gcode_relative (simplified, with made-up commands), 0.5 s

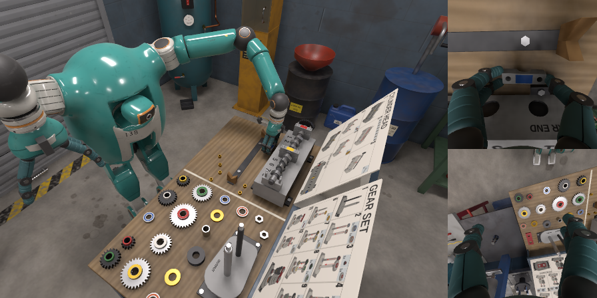R 418 -319 1205, 0 0 -100, 0 100 0, 126, tips 0 -75 146, 12 74 147, -12 74 147. L 493 413 844, 0 0 -100, -13 99 0, 67, tips 0 45 146, 12 -39 147, -12 -39 147. Base. Camera 901 -342 1629, -49 53 -70, 73 69 1

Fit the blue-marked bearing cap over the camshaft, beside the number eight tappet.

T2 G91 G1 X0.4 Y-1.1 Z34.3 A0.0 B0.0 C-0.5 S52.7
T2 M100 (thumb) 0.0 7.1 0.9
T2 M100 (index) 0.0 -4.8 0.8
T2 M100 (middle) 0.0 -4.1 0.8
